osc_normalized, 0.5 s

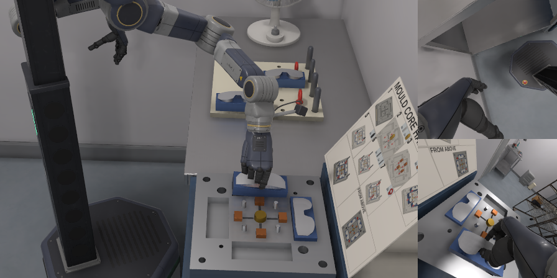R 312 -572 96, 5 11 -99, -42 -90 -12, 7, tips 15 32 124, 15 63 125, 6 45 63, -10 42 56, -22 42 51. L 117 257 63, -67 14 -73, -75 -9 66, 96, tips 15 12 123, 21 -106 124, 4 -106 125, -13 -107 122, -28 -104 102. Base. Camera -244 -1524 1087, 31 72 -62, 92 -39 1

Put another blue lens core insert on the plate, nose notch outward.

[-0.008, 0.036, -0.056, -0.082, 0.038, 0.000, 1.00, 0.000, 0.000, 0.000, 0.000, 0.000, 0.000, 0.000, 0.000, 0.000, 0.000, 0.000, 0.000, 0.000, 0.000, 0.000, 0.000, 0.002, -0.001, 0.000, 0.000, 0.000, -1.00, 0.000, 0.000, 0.000, 0.000, 0.000, 0.000, 0.000, 0.000, 0.000, 0.000, 0.000, 0.000, 0.000, 0.000, 0.000, 0.000, 0.000, 0.000]
